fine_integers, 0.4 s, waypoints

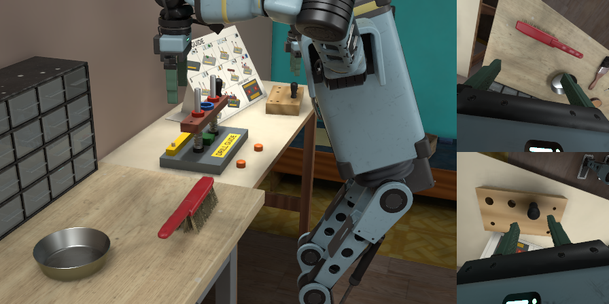R 146 -625 153, 0 0 -100, -25 97 0, 51. L 408 438 405, 0 0 -100, 0 100 0, 110. Base. Camera 181 1633 786, 9 -91 -40, -99 -10 0
14649,-62548,15335,-4020,31111,49,5122,40839,43770,40453,33,-31412,16,11000,0,0,0

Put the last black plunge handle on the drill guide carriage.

14701,-62447,9356,-4021,31108,50,5122,40831,43781,40426,33,-31412,17,11000,-8,-7,0
